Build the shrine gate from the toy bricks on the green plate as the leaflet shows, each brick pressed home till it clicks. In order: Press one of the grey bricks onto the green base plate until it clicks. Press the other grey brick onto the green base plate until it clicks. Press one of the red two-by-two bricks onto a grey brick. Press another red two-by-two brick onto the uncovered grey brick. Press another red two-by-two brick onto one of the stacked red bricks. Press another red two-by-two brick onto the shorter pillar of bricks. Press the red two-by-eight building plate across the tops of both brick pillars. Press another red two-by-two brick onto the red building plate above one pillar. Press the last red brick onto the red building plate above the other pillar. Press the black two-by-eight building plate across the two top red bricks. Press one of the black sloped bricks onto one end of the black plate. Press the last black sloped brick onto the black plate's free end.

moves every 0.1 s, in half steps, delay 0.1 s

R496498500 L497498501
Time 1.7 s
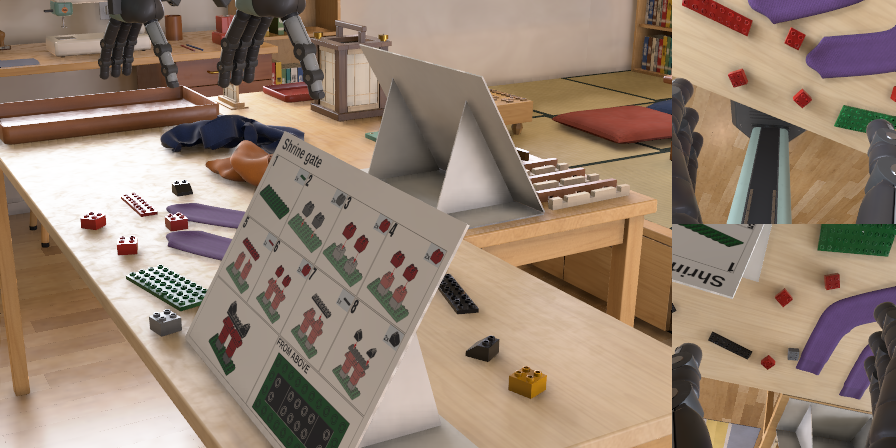C518 R480556570499600499426500567126t500425645i523574647m500574647r477574647e455451507 L420567653499600501574501433126t500576645i523426647m500426647r477426647e358470682

Li500498499r500498499
Li500490495r500490495
Li500486493r500486493
Li500480489r500480489
Li500485491r500485491
Li500487491r500487491
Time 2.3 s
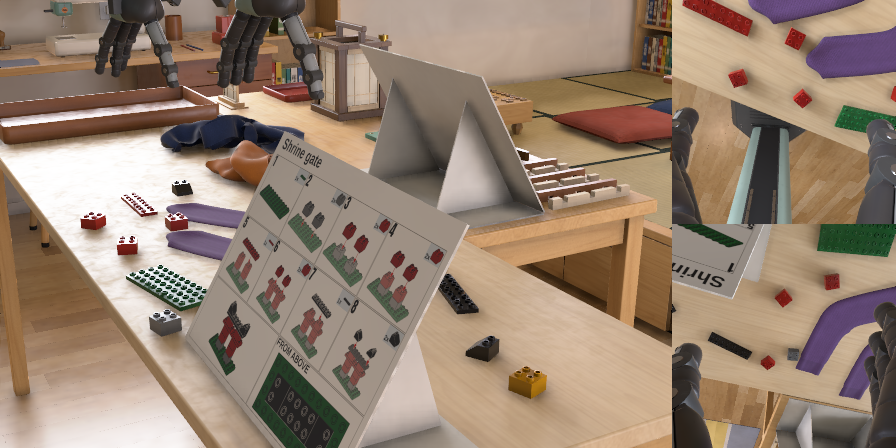C518 R480556570499600499426500567126t500425645i523574647m500574647r477574647e455451508 L420567653499600501574501433126t500576645i523409638m500426647r477409638e358470682

Li500491492r500491492
hold
Li500496497r500496497
R494496491500506500500 Lt500496500m500504500
R490496479500514500500 Lt500493500m500507500
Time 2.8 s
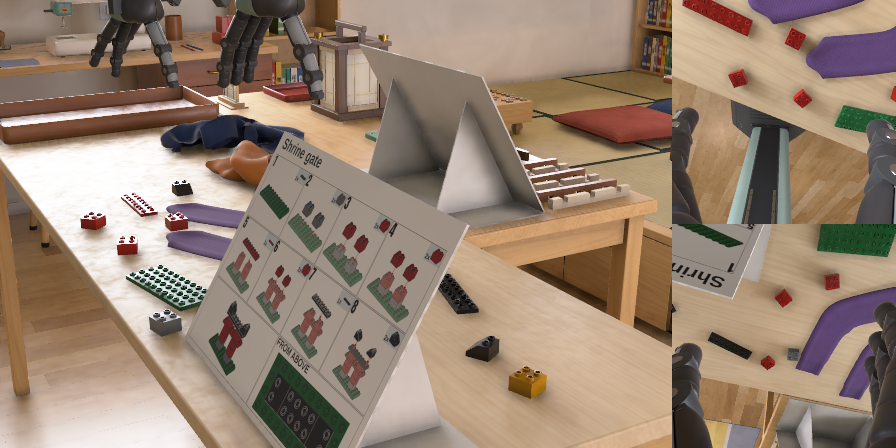C518 R480556570499600499426500567126t500425645i523574647m500574647r477574647e455451508 L420567653499600501574501433126t500576645i523397629m500426647r477397629e358470682

R483496463501524498500 Lt500490500m500510500
R476494449501536498500 Lt500489500m500510500
R468494435500540500500e464502446 Lt500491500m500511500
R463494421500542500500e443476449 Lt500492500m500511500
R458492414498544499500e429470445 Lt500494500m500511500
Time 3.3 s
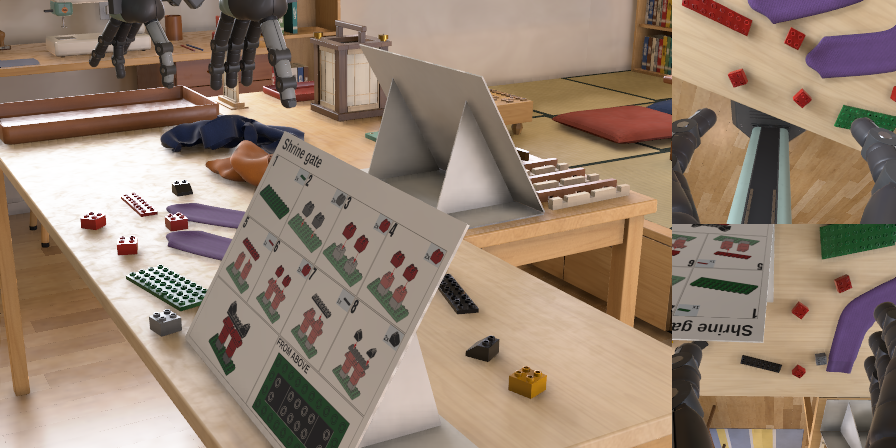C518 R474555557500600500448500586126t500425645i523574647m500574647r477574647e449455495 L420567653499600501574501433103t500562646i523397629m500441647r477397629e358470682

R457492408500544500500e419472445 Lt500494500m500511500
R457492408500544500500e418480447 L496498500t500494499m500511500
R456492405499546502500e413482451 Lt500493499m500511500
R461494416499544502500 Lt500492499m500511500
R469494433499540502500 Lt500491500m500512500
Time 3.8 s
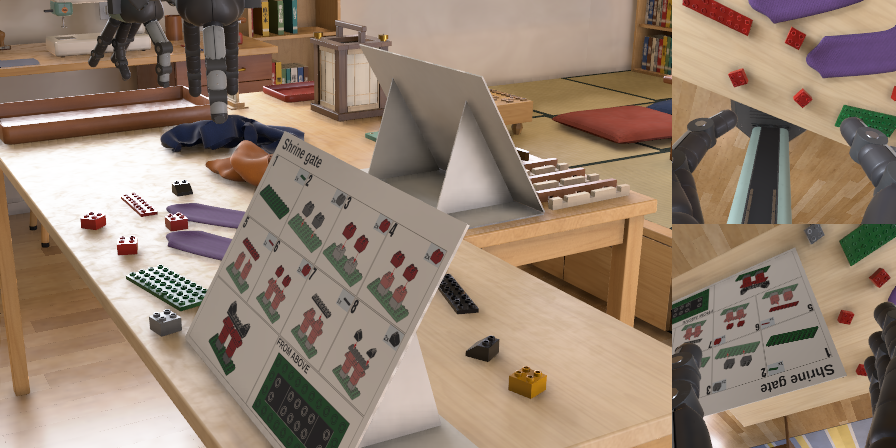C518 R464553532500600501489499599126t500425645i523574647m500574647r477574647e426447479 L420567653499600501574501433078t500553645i523397629m500458647r477397629e358470682

R477496454500532500500 Lt500491500m500510500
R484496469498524499500 Lt500491500m500505500
R490496482498514499500 Lt500491500m500504500
Lt500491500
Lt500490500
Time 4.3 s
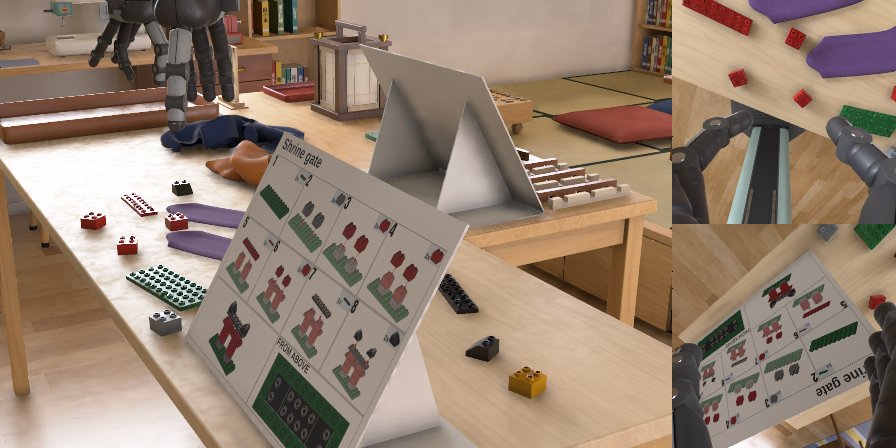C518 R460553522501600500512500599126t500425645i523574647m500574647r477574647e413444475 L420567653499600501574501433056t500542645i523397629m500468647r477397629e358470682

R496500500 Lt500497500m500506499
Lt500490498i500503502m500518495r500503502
Lt500498500i500501500m500499500r500501500
Lt500497500i500499499r500499499
Lm500490502
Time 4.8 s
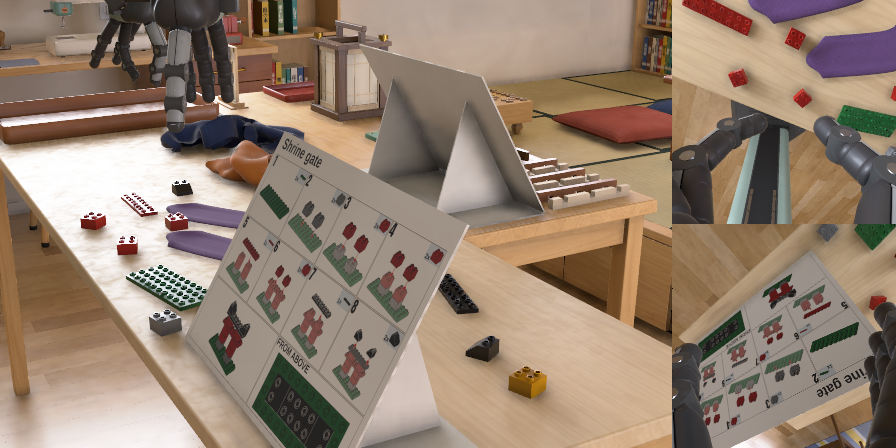C518 R459553522500600500512500599126t500425645i523574647m500574647r477574647e413444475 L420567653499600501574501433038t500533645i523399630m500477645r477399630e358470682

R496496500 L494498501
R496494500 L493496500
R496496500
hold
L498500499
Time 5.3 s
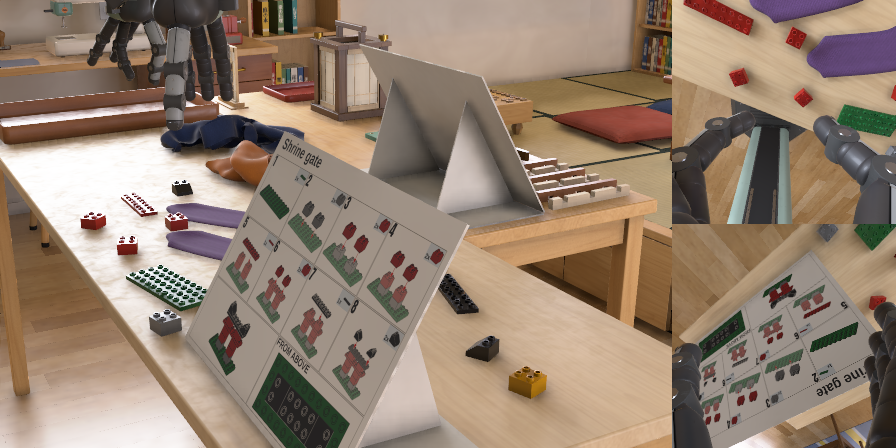C518 R459552522501600500512500599126t500425645i523574647m500574647r477574647e412444475 L420567653499600501574501433045t500532645i523397629m500470647r477397629e357470683

hold
B500496499
B501490496
B502483493
B503477491
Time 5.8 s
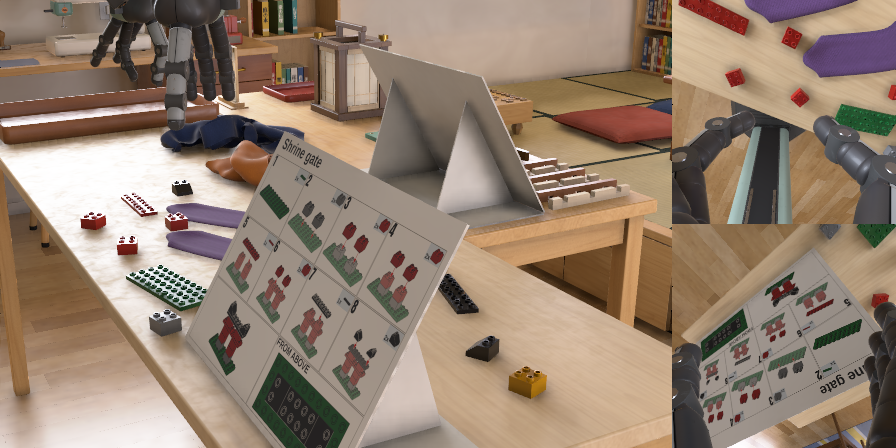C518 R460552520501600500512500599126t500425645i523574647m500574647r477574647e414444473 L422567651500600500574501432045t500532645i523397629m500470647r477397629e360470681

B503470489
B503464486
B504458484
B505454482
B505450480
